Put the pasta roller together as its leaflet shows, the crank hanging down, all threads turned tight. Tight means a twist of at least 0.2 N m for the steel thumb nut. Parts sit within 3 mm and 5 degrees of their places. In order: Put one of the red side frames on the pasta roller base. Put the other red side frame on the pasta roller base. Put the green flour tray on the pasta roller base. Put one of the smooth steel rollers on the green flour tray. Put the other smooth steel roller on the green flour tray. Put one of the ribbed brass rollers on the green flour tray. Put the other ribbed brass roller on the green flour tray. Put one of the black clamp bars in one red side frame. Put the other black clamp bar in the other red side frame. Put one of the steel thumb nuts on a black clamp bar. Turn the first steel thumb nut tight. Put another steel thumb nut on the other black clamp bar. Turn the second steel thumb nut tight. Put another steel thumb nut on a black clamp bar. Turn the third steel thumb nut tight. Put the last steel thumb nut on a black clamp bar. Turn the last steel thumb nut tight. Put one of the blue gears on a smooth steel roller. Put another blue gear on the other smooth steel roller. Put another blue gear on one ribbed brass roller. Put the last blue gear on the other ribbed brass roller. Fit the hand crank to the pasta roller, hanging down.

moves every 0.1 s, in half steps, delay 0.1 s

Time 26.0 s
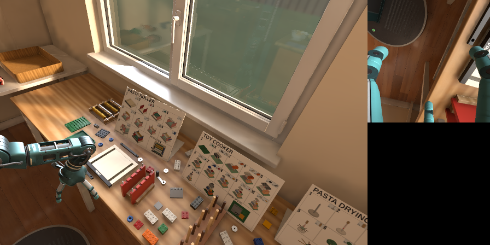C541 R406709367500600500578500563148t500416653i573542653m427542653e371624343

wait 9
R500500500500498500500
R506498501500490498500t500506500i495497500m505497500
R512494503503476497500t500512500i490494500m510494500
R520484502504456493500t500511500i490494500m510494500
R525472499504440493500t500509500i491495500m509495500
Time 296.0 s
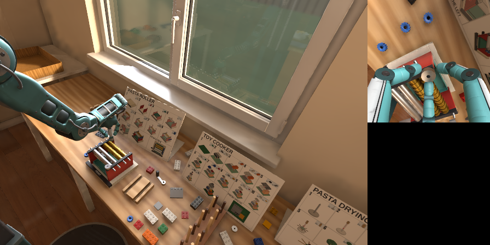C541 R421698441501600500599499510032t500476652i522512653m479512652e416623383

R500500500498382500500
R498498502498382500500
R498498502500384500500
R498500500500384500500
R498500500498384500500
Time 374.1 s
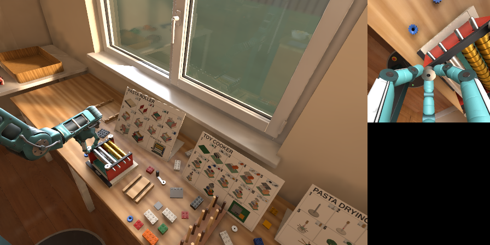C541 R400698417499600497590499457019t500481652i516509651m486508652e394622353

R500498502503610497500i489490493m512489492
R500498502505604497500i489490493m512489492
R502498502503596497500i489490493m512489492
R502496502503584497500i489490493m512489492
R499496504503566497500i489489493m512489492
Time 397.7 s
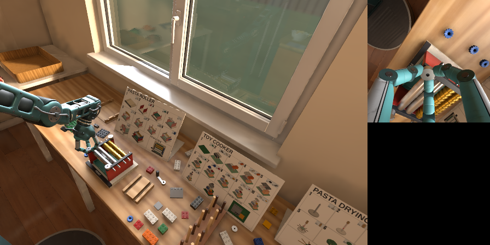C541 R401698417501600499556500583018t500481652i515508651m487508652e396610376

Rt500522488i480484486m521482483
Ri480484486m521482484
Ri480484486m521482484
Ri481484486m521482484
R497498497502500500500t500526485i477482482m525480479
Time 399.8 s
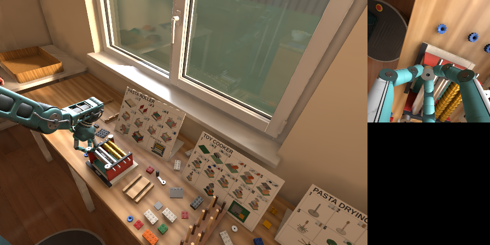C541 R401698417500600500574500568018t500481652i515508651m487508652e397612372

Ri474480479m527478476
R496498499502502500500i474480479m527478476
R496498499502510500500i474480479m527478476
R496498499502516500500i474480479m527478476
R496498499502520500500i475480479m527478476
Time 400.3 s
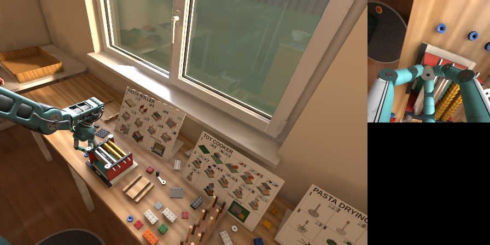C541 R401698417500600500577500564018t500481652i515508651m487508652e397613371

R496498499502518500500i474480479m527478476
R496498499502512500500t500528482i474479479m527478476
Rt500529481i474479479m527478476
Rt500529482i474479479m527478476
Ri473479479m527478477
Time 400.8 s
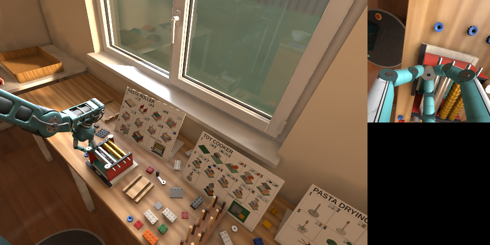C541 R401698417500600500583500556018t500482651i516509652m487508651e397614369

Rt500520489i479485486m521485485
Rt500505498i493495497m506495497
R499496504500502500500t500498500i499500500m499500500
R500496502500504500500t500498500i500500499m499501500
R500494502t500498500i501500500m499501500
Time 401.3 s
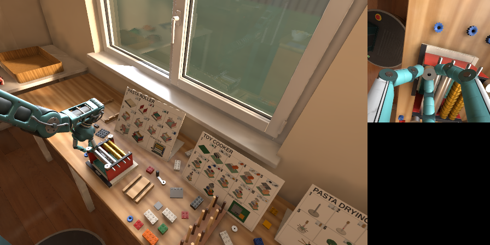C541 R400698417500600500583500555022t500480651i518510652m485509652e397614369

R500482500t500498499i501501499m499500499
R504466501502506500500t500497500i502501500m499501499
R520452502502524500500t500498500
R544442506502542498500i502501500m495503500
R571430512505560497500t500498501i502501501
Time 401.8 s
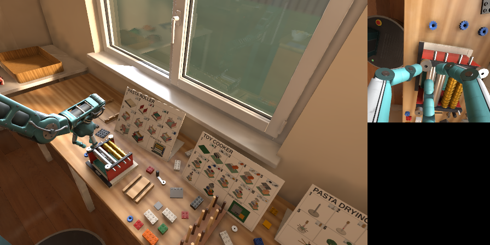C541 R405688418500600502592499540027t500477651i520511652m482510652e398617364

R591422514507570497500m496502501
R601418508506572499500t500498501
R600416502504570501500i501501500
R599414495500568502500
R598416491497566503500
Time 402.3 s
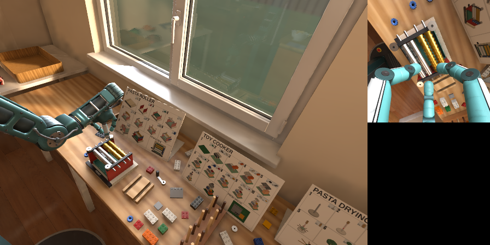C541 R428668420503600505598498482033t500475652i521512653m478512652e406617360

R597416487495566503500
R597416487496564501500
R598416491498566502500
R601418496500566500500
R603418498500568498500
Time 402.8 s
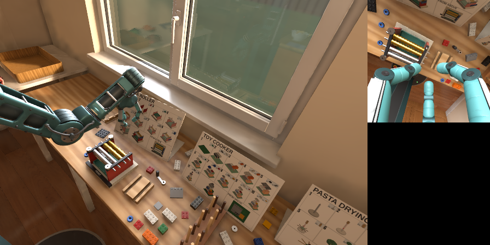C541 R458642417502600501565499424033t500475652i522513653m478512652e423608362

R600420500500568498500
R600420500500568498500
R600420500500568498500
R600420500500568498500
R600420500500570498500
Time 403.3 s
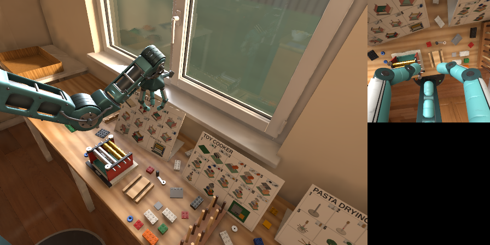C541 R486621417503600499506499400033t500475652i522513653m478512652e438594366

R602418500500572498500
R598422501500570498500
R586432501500564498500
R568446499500556498500
R543466499500540498500
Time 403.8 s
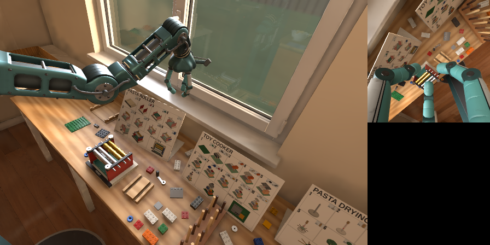C541 R510601417502600498446499416033t500475652i522513653m478512652e450572370

R522482501500526498500
hold
hold
R500500502500500498500
hold
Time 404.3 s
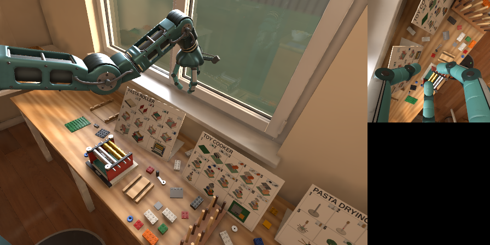C541 R513599417503600498437500423033t500475652i522513653m478512652e451569371

B500500499
B500500491
B501500476
R501500496 B501500460
B501500448
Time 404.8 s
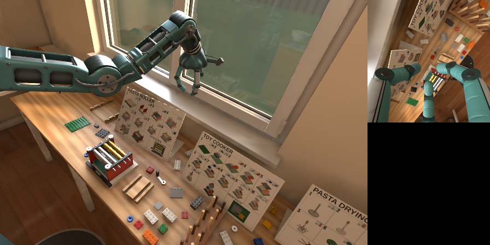C541 R519599408503600498432501427033t500475652i522513653m478512652e454569366

R503502495 B501500438
B502500431
R501500496 B502500429
B502500430
B501500434
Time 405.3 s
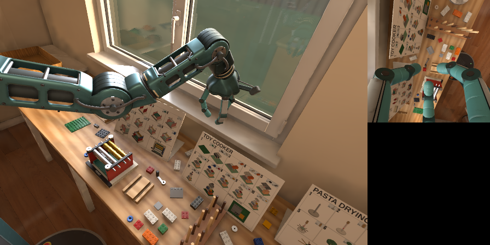C541 R538599371502600497417501444033t500475652i522513653m478512652e463569347

B501500442
R498498502 B501500454
R497498503 B501500467
R499500506 B501500482
B504500494
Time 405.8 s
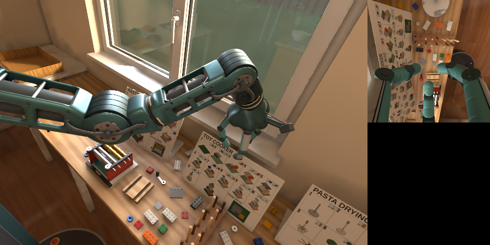C541 R546599339502600497408501460033t500475652i522513653m478512652e469569327

R501500506 B516500499
B532500498
B545500495
B552500493
B553500493
